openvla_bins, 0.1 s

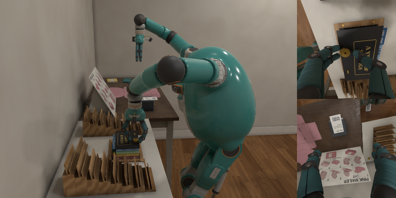R -59 -267 1650, -2 96 28, -3 28 -96, 126, tips 0 -75 146, 12 74 147, -12 74 147. L -61 178 1152, -2 96 29, -100 -3 4, 31, tips 0 25 145, 12 -24 147, -12 -24 146. Base. Camera 576, 1 -96 -28

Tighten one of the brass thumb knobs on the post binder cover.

128 128 128 128 128 128 255 128 128 128 128 128 128 128 128 128 128 128 127 130 92 117 64 128 128 128 128 128 128 128 128 128 128 128 128
